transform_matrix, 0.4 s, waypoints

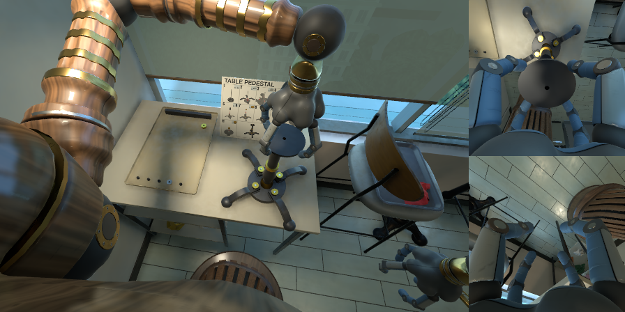R 304 -500 933, 0 0 -100, 0 100 0, 80, tips 0 -50 179, 50 0 179, 0 50 179, -50 0 179. L 485 -6 1254, 0 0 -100, 85 -53 0, 112, tips 0 66 179, 66 0 178, 1 -65 178, -66 0 179. Base. Camera 102 19 1706, 52 17 -84, 31 -95 0
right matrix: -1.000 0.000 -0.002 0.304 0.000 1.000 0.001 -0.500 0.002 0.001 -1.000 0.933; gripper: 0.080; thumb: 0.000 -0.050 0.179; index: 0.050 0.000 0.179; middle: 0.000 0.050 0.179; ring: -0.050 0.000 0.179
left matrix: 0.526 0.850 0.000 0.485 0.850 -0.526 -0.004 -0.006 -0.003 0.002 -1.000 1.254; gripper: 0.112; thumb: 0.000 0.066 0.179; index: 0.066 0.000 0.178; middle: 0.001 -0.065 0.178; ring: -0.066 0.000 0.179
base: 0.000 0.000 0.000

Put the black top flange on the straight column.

right gripper: 0.079
left matrix: 0.525 0.851 0.004 0.513 0.851 -0.525 -0.003 0.001 0.000 0.005 -1.000 1.245; gripper: 0.097; thumb: 0.000 0.044 0.174; index: 0.034 0.002 0.170; middle: 0.000 -0.034 0.171; ring: -0.034 0.001 0.171
